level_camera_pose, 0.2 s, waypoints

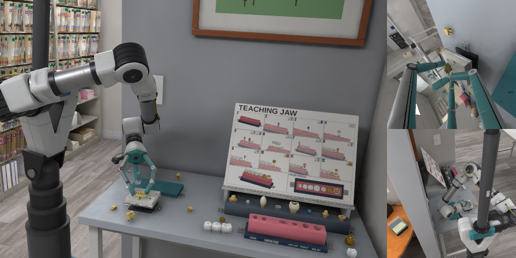R -144 527 1018, 23 51 -83, 78 42 47, 45, tips 0 -24 199, -34 -20 146, -19 11 200. Camera 579, 2 28 96, 100 -6 0
R464632505523551417578542547045t500500500i500500500m500500500

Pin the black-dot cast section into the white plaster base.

R464628507522552418579539546045
